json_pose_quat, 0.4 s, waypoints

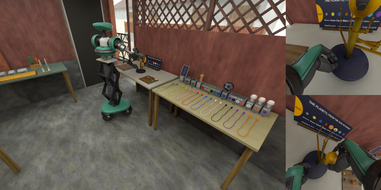R 483 -257 1013, 0 1 -100, 86 -52 0, 29, tips 14 15 125, 15 75 126, 7 44 66, -10 41 58, -22 40 53. L 453 -198 840, 13 -52 -85, -97 -26 0, 6, tips 15 -36 124, 24 -57 125, 7 -58 125, -10 -41 66, -22 -39 60. Base. Camera -1255 -1617 1659, 68 51 -53, 60 -80 -1
{"right": {"position": [0.483, -0.257, 1.013], "rotation": [0.002, -0.870, -0.492, -0.002], "gripper": 0.029, "thumb": [0.014, 0.015, 0.125], "index": [0.015, 0.075, 0.126], "middle": [0.007, 0.044, 0.066], "ring": [-0.010, 0.041, 0.058], "little": [-0.022, 0.040, 0.053]}, "left": {"position": [0.453, -0.198, 0.840], "rotation": [0.171, 0.762, -0.585, 0.219], "gripper": 0.006, "thumb": [0.015, -0.036, 0.124], "index": [0.024, -0.057, 0.125], "middle": [0.007, -0.058, 0.125], "ring": [-0.010, -0.041, 0.066], "little": [-0.022, -0.039, 0.060]}, "base": [0.000, 0.000, 0.000]}

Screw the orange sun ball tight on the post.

{"right": {"position": [0.484, -0.257, 1.012], "rotation": [0.004, -0.580, -0.814, 0.001], "gripper": 0.034, "thumb": [0.013, 0.013, 0.125], "index": [0.015, 0.080, 0.126], "middle": [0.007, 0.044, 0.067], "ring": [-0.010, 0.040, 0.060], "little": [-0.021, 0.040, 0.053]}, "left": {"position": [0.453, -0.196, 0.828], "rotation": [0.172, 0.765, -0.583, 0.212], "gripper": 0.015, "thumb": [0.015, -0.036, 0.125], "index": [0.024, -0.057, 0.126], "middle": [0.007, -0.075, 0.131], "little": [-0.021, -0.039, 0.060]}}
